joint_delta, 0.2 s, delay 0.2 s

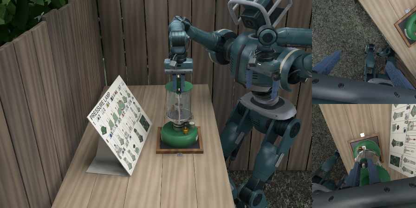R joints 119 2 -104 61 -58 94 3, 504 14 299, -1 0 -100, 80 -60 -1, 19. L joints -8 126 37 119 -46 92 -135, 314 273 332, 0 0 -100, 0 -100 0, 110. Torso joints 351. Base. Camera 1272 1047 881, -48 -75 -45, -83 55 -4

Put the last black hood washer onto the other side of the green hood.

R494502497507496492503490 B500500500
